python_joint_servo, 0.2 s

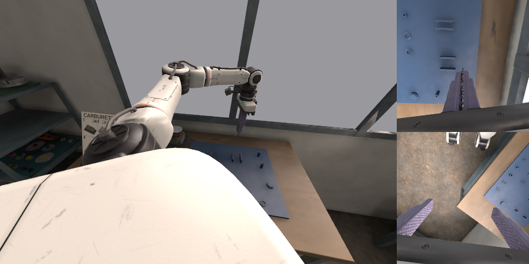R joints 131 5 -104 69 132 -97 61, 441 5 422, 0 0 -100, 0 100 0, 128. L joints 104 67 -110 72 97 -85 -16, 487 525 179, 1 1 -100, 32 95 1, 3. Torso joints 385. Base. Head 70 38. Camera 100 81 587, 27 74 -61, 94 -34 0
right.servo_j([2.292, 0.085, -1.812, 1.199, 2.298, -1.694, 1.071])
right.gripper.move(0.128)
left.servo_j([1.822, 1.173, -1.915, 1.249, 1.691, -1.489, -0.271])
left.gripper.move(0.003)
torso.move(0.385)
base.move(0.000, 0.000, 0.000)
head.move(1.220, 0.662)

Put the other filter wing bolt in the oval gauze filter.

right.servo_j([2.293, 0.085, -1.811, 1.199, 2.298, -1.694, 1.072])
left.servo_j([1.865, 1.317, -1.897, 1.337, 1.653, -1.545, -0.256])
left.gripper.move(0.000)
head.move(1.219, 0.662)
